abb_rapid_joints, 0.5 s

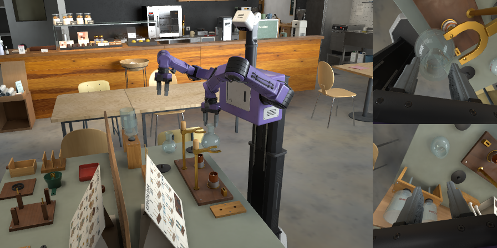R joints 128 102 77 125 49 135 127, 362 -419 386, 13 7 -99, -48 88 0, 42. L joints 124 -2 74 119 -45 -72 -21, 245 -81 270, 0 1 -100, 51 -86 0, 51. Torso joints 820. Base. Camera 1216 1296 917, -48 -80 -36, -86 52 -2
T_ROB_R: MoveAbsJ [127.9,102.1,77.3,124.6,48.6,134.7,126.9], vmax, fine, tool0;
T_ROB_R: g_MoveTo 42.4;
T_ROB_L: MoveAbsJ [124.2,-1.6,73.6,118.8,-44.9,-71.9,-20.8], vmax, fine, tool0;
T_ROB_L: g_MoveTo 51.5;
Set_torso [820.3];
Set_base [0.0,0.0,0.0];

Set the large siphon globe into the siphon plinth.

T_ROB_R: MoveAbsJ [127.9,102.0,77.2,124.6,48.7,134.6,126.9], vmax, fine, tool0;
T_ROB_L: MoveAbsJ [123.5,-1.7,72.8,117.9,-45.5,-71.7,-21.8], vmax, fine, tool0;
T_ROB_L: g_MoveTo 41.4;
Set_base [-0.1,0.0,0.0];
